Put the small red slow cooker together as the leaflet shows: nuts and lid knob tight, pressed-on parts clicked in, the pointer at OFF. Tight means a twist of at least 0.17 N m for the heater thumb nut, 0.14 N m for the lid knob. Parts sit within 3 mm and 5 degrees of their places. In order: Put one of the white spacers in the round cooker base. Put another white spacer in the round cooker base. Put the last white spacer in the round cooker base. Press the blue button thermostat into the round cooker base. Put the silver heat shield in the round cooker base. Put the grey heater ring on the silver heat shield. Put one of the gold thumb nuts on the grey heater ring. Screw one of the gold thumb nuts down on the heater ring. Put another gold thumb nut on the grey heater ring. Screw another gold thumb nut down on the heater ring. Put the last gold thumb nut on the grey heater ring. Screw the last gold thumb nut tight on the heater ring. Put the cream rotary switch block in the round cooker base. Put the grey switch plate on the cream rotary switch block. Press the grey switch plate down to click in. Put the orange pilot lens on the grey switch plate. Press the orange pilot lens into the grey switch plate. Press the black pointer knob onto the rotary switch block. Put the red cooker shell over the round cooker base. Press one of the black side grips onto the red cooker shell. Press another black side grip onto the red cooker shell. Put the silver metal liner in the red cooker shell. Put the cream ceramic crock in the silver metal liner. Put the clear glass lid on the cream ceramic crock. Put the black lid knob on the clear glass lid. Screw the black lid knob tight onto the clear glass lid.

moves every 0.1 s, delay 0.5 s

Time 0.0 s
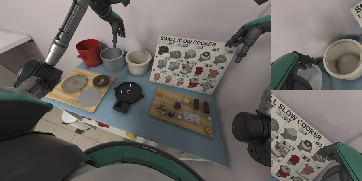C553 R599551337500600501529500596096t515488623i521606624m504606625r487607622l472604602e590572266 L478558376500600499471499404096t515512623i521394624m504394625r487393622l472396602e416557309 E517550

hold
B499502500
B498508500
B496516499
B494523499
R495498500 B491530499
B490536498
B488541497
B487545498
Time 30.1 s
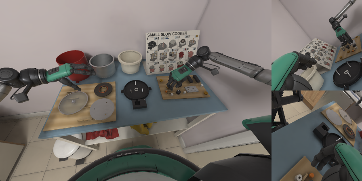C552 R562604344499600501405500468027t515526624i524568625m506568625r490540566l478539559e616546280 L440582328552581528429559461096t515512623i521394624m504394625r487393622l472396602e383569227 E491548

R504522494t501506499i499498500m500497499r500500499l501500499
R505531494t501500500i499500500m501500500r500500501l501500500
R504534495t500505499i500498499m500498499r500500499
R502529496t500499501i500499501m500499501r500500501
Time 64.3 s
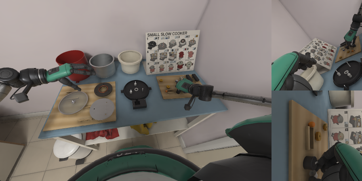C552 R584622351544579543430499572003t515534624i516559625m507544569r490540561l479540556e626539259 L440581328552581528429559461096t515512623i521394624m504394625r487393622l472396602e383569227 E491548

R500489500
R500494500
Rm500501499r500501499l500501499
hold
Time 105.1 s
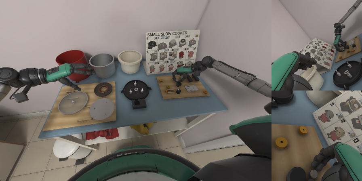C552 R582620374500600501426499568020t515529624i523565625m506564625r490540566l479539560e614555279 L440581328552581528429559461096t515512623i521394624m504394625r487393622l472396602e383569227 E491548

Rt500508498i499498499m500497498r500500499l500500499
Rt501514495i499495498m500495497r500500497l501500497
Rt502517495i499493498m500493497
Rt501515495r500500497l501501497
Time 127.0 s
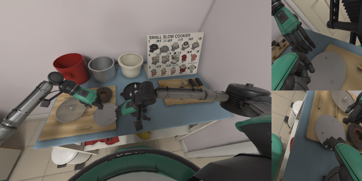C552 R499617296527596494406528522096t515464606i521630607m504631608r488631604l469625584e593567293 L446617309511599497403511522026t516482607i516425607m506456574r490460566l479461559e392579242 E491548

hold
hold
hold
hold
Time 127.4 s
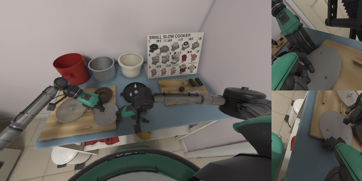C552 R499623296527596494407528522096t515464606i521630607m504631608r488631604l469625584e593569292 L447625308512599496403513522026t516482607i516425607m506456574r490460566l479461559e394581241 E491548

hold
R500500500
R500501500
R500502500
R500502500
R500502500
R500502500
R500500500
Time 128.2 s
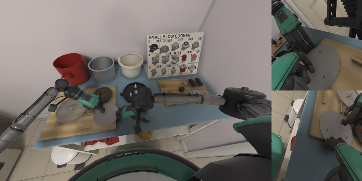C552 R499623296527596494406528522096t515464606i521630607m504631608r488631604l469625584e593569292 L446625308512599496403513522026t516482607i516425607m506456574r490460566l479461559e394581240 E491548

hold
hold
hold
hold
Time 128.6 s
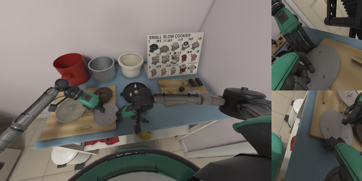C552 R499624296527596494406527522096t515464606i521630607m504630608r488631604l469625584e593569292 L446625308512599496403513522026t516482607i516425607m506456574r490460566l479461559e394581240 E491548

hold
Rm501501500
R500500500500500499500 L500501500
L500502500
L500502500
L500502500
L500502500
L500502500
L500502500
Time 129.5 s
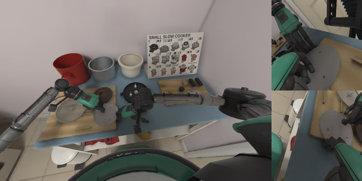C552 R499623296527596494407528522096t515464606i521630607m504631608r488631604l469625584e593569292 L446626308512599496403513522026t516482607i516425607m506456574r490460566l479461559e394581240 E491548

L500502500
L500502500
Rm499500500 L500503499
R500500500500500500500 L500500500
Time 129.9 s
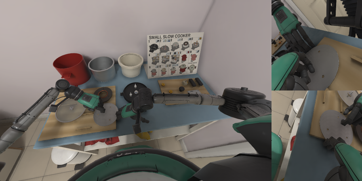C552 R499623296527596494407528522096t515464606i521630607m504631608r488631604l469625584e593569292 L447627308512599496403513522026t516482607i516425607m506456574r490460566l479461559e394581240 E491548

hold
Lt501501500
hold
hold
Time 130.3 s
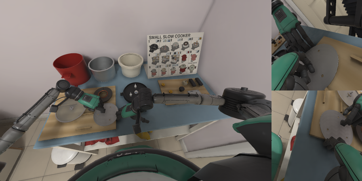C552 R499623296527596494407528523096t515464606i521630607m504631608r488631604l469625584e593569292 L446627309512599497403513522026t516481606i516425607m506456574r490460566l479461559e394581241 E491548

Rm501500500
R500500500500500501500
R501503500501500505500
R501505499502500508500 L500500499
R502507499502500510500 L501500499t501500500
R502507499502500511500m499500500 L503500499
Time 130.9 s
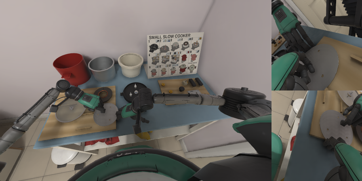C552 R499624296527596494407527522096t515464606i521630607m504631608r488631604l469625584e593569292 L447627309512599496403513522026t516482606i516425607m506456574r490460566l479461559e394581241 E491548

R501506500502500509500 L504500499
R500504500502500506500 L504500499
R498502500 L503500499
R497501500500500501500m500502499 L504501499t499499500
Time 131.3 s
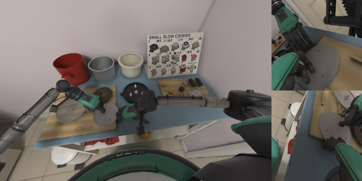C552 R499626296517599497404517523096t515464606i521630607m505630608r488631604l469625584e598569288 L447627308512599496403513522026t516482606i516425607m506456574r490460566l479461559e394581240 E491548

R496500501 L505501499
Rm501504498r500501500 L505501498
R497500501m501505498 Lt498497500
Ri500501500m501507497r499503499
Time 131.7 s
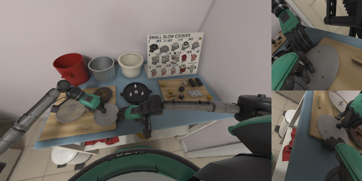C552 R499628296507600499403507523096t515464606i521630607m504628609r488631604l469625584e602569284 L448627308512599496403513522027t517483607i516425607m506456574r490460566l479461559e395582240 E491548

Rr499503498 Lt498496499
Ri500502499m500508496r499504498 Lt498495498
Rm500509496r499504497 L504501499
R497496501 L504497499t498494498
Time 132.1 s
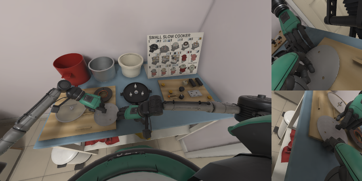C552 R498628296506600499403506523096t515464606i521629608m504626610r488629606l469625584e602569284 L448627308512599497403512522029t517484608i516425607m506456574r490460566l479461559e395582241 E491548

R497492501m500510495r500504497 L504493499
R497489501i500502499r500504497 L504491499t498493497
R497490500i500502498m500511494 L504492499
Rm500512494 L504495499t499493496
Rm500512493r501505496
Rm500513493
Ri499503499m500513492 Lt500494496
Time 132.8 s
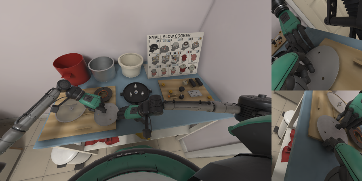C552 R498626296507600499403507524096t515464606i521629608m504627610r487630605l469625584e602568284 L448625308512599496403512522028t516484608i516425607m506456574r490460566l479461559e394581240 E491548

Rm500514492
Rm500514491
R495495500r501505497 L505497498
R495487500i499502498m500515491 L505489498
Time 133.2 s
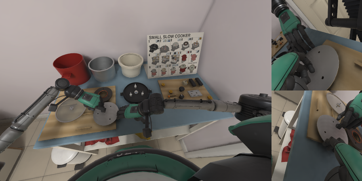C552 R499625296507600499403507524096t515464606i521629607m504627610r487630605l469625584e602568284 L448624308512599496403512522027t516482607i516425607m506456574r490460566l479461559e394581241 E491548

R495479501i499502497m500515490 L506481499t499495496
R497474502 L507476500
R500473506500498501500 L510475501500499499500
R508478516500495501500m499516490 L517480507500496499500
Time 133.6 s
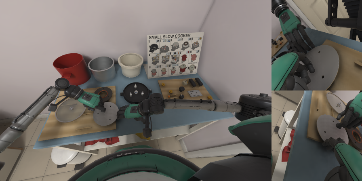C552 R499625296508600499403508524096t515464606i521630608m504628610r487631604l469625584e602568284 L448624308512599496403512522026t518482607i516425607m506456574r490460566l479461559e394581240 E491548

R517485527500492500500i500502499m499516489 L524487513500494499500t499495495
R522492534500491500500 L530494517500492499500
R524497537500490501500m499516489 L532498520500491499500
R524499537500489501500m499517489 L533501520500491499500
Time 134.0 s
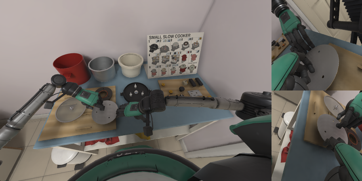C552 R499617296507600499403507524096t515464606i521630606m504628609r487631605l469625584e604564285 L448616308512599497403512521026t518482607i516425607m506456574r490460566l479461559e393579242 E491548

R524499537500489501500m499517488r502504497 L533501520501491499500t498496496
R523498537501489500500i501502499 L534500519501491499500
R522498537501490500500m499517488 L534500520501490499500
R521499537500490500500m499517488r501503497 L534500520501490499500t498497496
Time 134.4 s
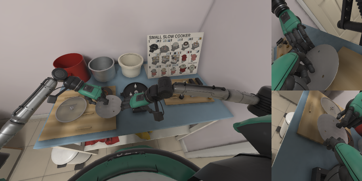C552 R509612308508600499401508514096t515464606i521630607m504628609r487631604l469625584e610557283 L456612315512599498401512511025t519481606i516425607m506456574r490460566l479461559e397581248 E491548

R521499537500489501500i500501500 L534500520502491499500
R520499536500489501500m498517488 L534500520501491499500t498497497
R519499535500489500500m498518488r501502498 L534500521501490499500
R519499535500489500500i500500499e485500517 L534500521501490500500t498498497
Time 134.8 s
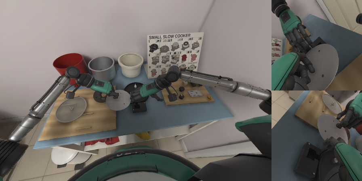C552 R521612324508600501400508500096t515464606i521631606m505629609r488632604l469625584e612554283 L468612324512599499401512497025t519481606i516425607m506456574r490460566l479461559e404584254 E491548

R517499534500490501500 L533500520502491499500t498498497
R513498528500491501500i500499500m498518488 L528499517502493499500
R507498520500493500500 L522498512501494499500
R501498510r500501499 L515498506
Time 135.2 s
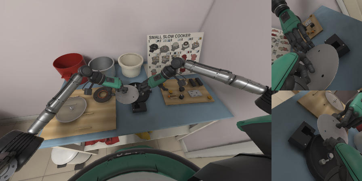C552 R533613340507600502401507486096t515464606i521631607m505629608r488632603l469625584e608555286 L480613333512599501402512483025t518481606i516425607m506456574r490460566l479461559e412586260 E491548

R496498501500498500500m497518488r500501500 L509498502
Lt499498497
L505497500t499498498
Rm498519487
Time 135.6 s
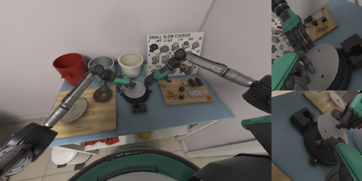C552 R542613354506600503404507474096t515464606i521630606m505630608r488632603l469625584e602555292 L490614341512599504405512471026t518481606i516425607m506456574r490460566l479461559e419586265 E491548

R493500498r501500500 L505500500501500500500
R492505499501498501500 L505504500502499500500t499497497
R492508499502497501500r500499501 L504505500502499500500
R492504499501498501500 L505502500
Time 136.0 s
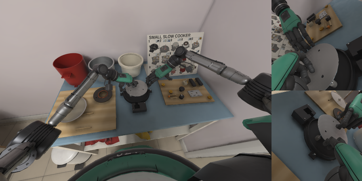C552 R544613356507600504404507472096t515464606i521630607m504630608r488632604l469625584e602555293 L492614342512599504406513469026t518482606i516425607m506456574r490460566l479461559e420586266 E491548

Rm499518487r499499501
R493498498m500518487 Lt499496497
L505498500
R493499497 L505499500
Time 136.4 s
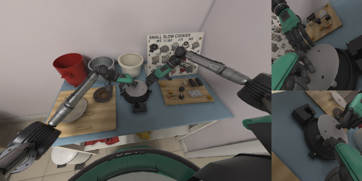C552 R543615356506600505404508472096t515464606i521630607m503630608r488632603l469625584e602556293 L491616342511599506406513468027t518483607i516425607m506456574r490460566l479461559e420587264 E491548

R494501496 L506500500501501500500t500496496
R495502496500500501500 L506502500
R494503496 L506503500500501499500
R493504497 L506504500
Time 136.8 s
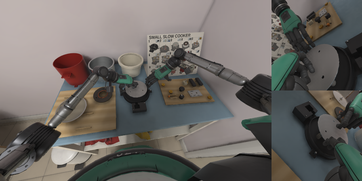C552 R543615357506600506405508471096t515464606i521630607m504630608r487631604l469625584e601556293 L491616342511599506406512468027t518483607i516425607m506456574r490460566l479461559e420587264 E491548

R493505497 L506504500t499496497
R493504497 L506504500
R493504497 L506504500
R493504497 L506504500t498496497
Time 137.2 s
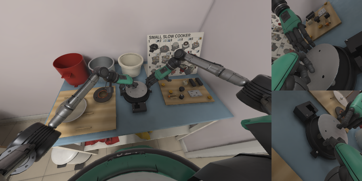C552 R544617356506600506404507472096t515464606i521630607m504630608r487631605l469625584e602556292 L491618342511599507406512469026t519482606i516425607m506456574r490460566l479461559e420587264 E491548

R493504497 L505504500
R492504497 L505503500
hold
L506499500
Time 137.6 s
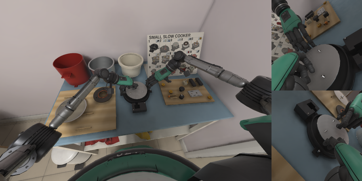C552 R544619356506600506404507472096t515464606i521630607m504630608r487631605l469625584e602557292 L492620342511599506406512469026t519482606i516425607m506456574r490460566l479461559e420588264 E491548

hold
hold
R496498498 L503497499
R499498499 L501497498
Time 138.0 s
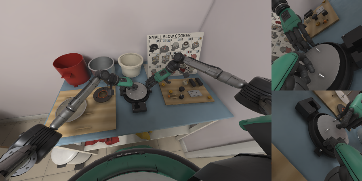C552 R544621356506600506404507472096t515464606i521630607m504630608r487631605l469625584e601558292 L491623342511599506406512469026t518482606i516425607m506456574r490460566l479461559e420588263 E491548

R501499500 L499498498
R501498500m500514490 L497497498
R501493500m500510493 L497491499t500499498
R502486500m501508494 L498484499t500501499
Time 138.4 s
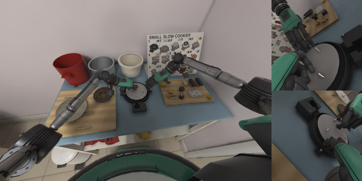C552 R544622356506600506404507472096t515464606i521630607m504630608r487631605l469625584e601558292 L491623342511599506406512469026t518482606i516425607m506456574r490460566l479461559e420588263 E491548

R503477500m501502498 L498476499
R505470501m501498501 L498471499t499503501
R505473502m500489507 L498475499t499503502
R504481501m500488508 L499483499
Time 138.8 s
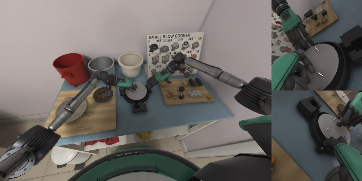C552 R545621357506600506404507472096t515464606i521630607m503641602r487631605l469625584e601558292 L490622341512599506406513469023t517478605i516425607m506456574r490460566l479461559e419588262 E491548

R502489501m500490506e501493502 L499491500t499502501
Rm500495503
hold
Rm500499501
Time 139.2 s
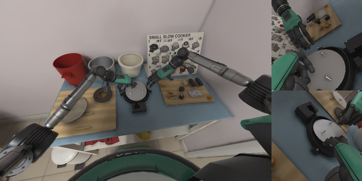C552 R548611357505600506404507471096t515464606i521630607m504643600r487631605l469625584e604554291 L489612341512599507406513469024t517479605i516425607m506456574r490460566l479461559e417586264 E491548

L501500501500500501500
L503500507499501504500
L506500515497502507500
L509501525495503511500
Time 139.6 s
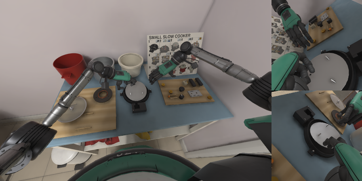C552 R548608358505600506404507471096t515464606i521630607m504631607r487631605l469625584e604553292 L489609341512599506406513469026t516482606i516425607m506456574r490460566l479461559e417585265 E491548

L511502530495504514500
L510504530496504513500
L507507525496503511500
L503509516498502506500
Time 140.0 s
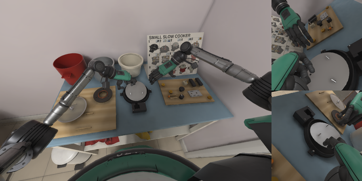C552 R548608358505600506404507471096t515464606i521630607m504631608r487631605l469625584e604553292 L490609343508600505405509470026t516482607i516425607m506456574r490460566l479461559e420583270 E491548

L500510509
L499507504
hold
hold
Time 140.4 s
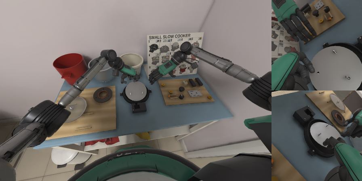C552 R548608358505600506404507471096t515464606i521630607m504630608r487631605l469625584e604553291 L493611354490599497404489476026t516482607i516425607m506456574r490460566l479461559e433571284 E491548

hold
L500501500
L500503500
L500503499
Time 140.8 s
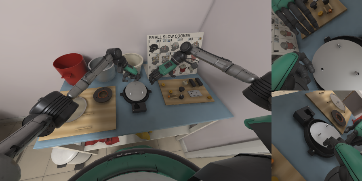C552 R548608358505600506404507471096t515464606i521630607m504630608r487631605l469625584e604553292 L493614358486599496404486477026t516482607i516425607m506456574r490460566l479461559e436570285 E491548

L500503500
L500503501
L500502501
L500501501
L500502501
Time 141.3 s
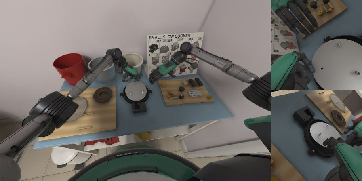C552 R548608358505600506404507471096t515464606i521630607m504630608r487631605l469625584e604553292 L493615358486599496404486477026t516482607i516425607m506456574r490460566l479461559e436571285 E491548

L500502501i500500501
L500502501
L499503501i500499501
L499504501
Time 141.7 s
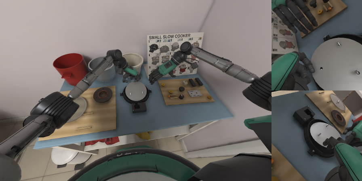C552 R548608358505600506404507471096t515464606i521630607m504630608r487631605l469625584e604553292 L493616358486599496404486477026t516482607i516425607m506456574r490460566l479461559e437571285 E491548

L499505501
L500504501
L500503500
L501503500
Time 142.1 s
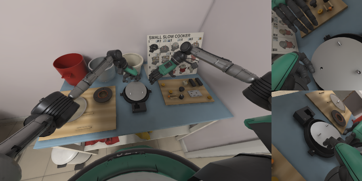C552 R548608358505600506404507471096t515464606i521630607m504630608r487631605l469625584e604553292 L493617359487599497404486477026t516482607i516426607m506456574r490460566l479461559e437570285 E491548

L500502500
L500501500
hold
hold
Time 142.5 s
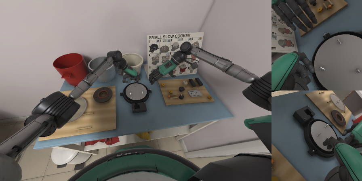C552 R548608358505600506404507471096t515464606i521630607m504630608r487631605l469625584e604553292 L493619359486599496404486477027t516482607i516424608m506456574r490460566l479461559e438571285 E491548

hold
Rt500501500i500499501
Rt500505505i501495505m500496503r500491505l501499501
Rt501512511i502488511m501493507r500454510l501483514
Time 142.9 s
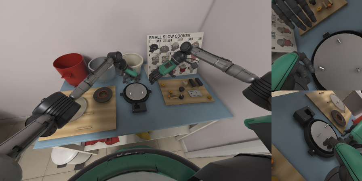C552 R548608358505600506404507471096t515464606i521630607m504630608r487631605l469625584e604553292 L493620359486599496404486477027t516482607i516424608m506456574r490460566l479461559e438571285 E491548

Rt498519514i502482514m502484513r501420488l506441519
Rt500518511i502484511m502481513r502426464l509420490
Rt503512506r503459457l508438461
Rt502506503i500493504m500491505l504474460
Rt500502501m500496502r501498491l501497482
Rl500500495
Rr500500498 L500498499
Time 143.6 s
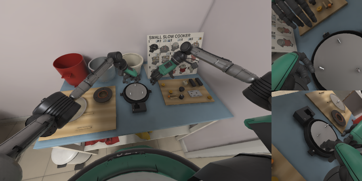C552 R548608358505600506404507471096t514479619i523616619m506619619r487563605l473583604e604553292 L493620359486599496404486477027t516482607i516424608m506456574r490460566l479461559e438571285 E491548

Rr500500496l500500498 L500494499
Rr500500498 L500489500
Rr500500498 L500485500
L500485500
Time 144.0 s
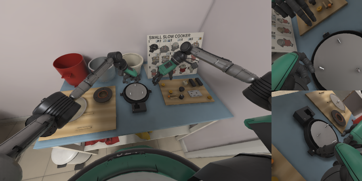C552 R548608358505600506404507471096t516487623i524606624m506607625r490540570l479539562e604553292 L493620359486599496404486477027t516482607i516424608m506456574r490460566l479461559e438571285 E491548

L500486500
L500490500
hold
hold
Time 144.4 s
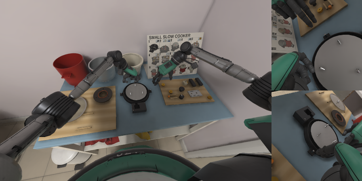C552 R548608358505600506404507471096t515487623i524605625m506606625r490540567l478539560e604553292 L493616359486599497404486477027t516482607i516424608m506456574r490460566l479461559e437570285 E491548

hold
Lt500500501i500499502m500500501
Lt501504508i500493510m499499512
Lt503514515i502482516m499488533
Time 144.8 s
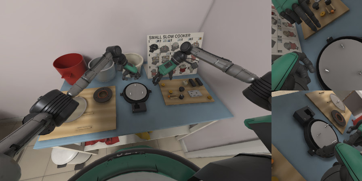C552 R548608358505600506404507471096t515487623i524605625m506606625r490540566l478539560e604553292 L493611359486599497404486477027t516482607i516424608m506456574r490460566l479461559e437569286 E491548

Lt500524515i506475513m499459546
Lt499523508i505480505m501445536
Lt500515502i505493501m501456517
Lt498507499i503497499m501473502
Li502499500
hold
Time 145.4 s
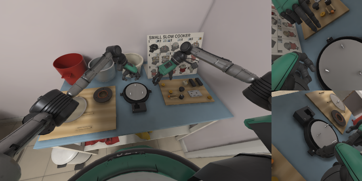C552 R548608358505600506404507471096t515487623i524605625m506606625r490540566l478539560e604553292 L493612359486599496404486477046t518491619i517409622m505451599r490460566l479461559e437569286 E491548

hold
R501488499499501501500t500503501i500496501m500497500 L497489499t500492501i500507501m500504500
R504477499499502504500t500509502i500491501m500491500 L492479497t500487501i500511501m500510500
R509474498499504509500t500512501i500489500m500488500 L476481491501498498500t500485501i500512500m500513500
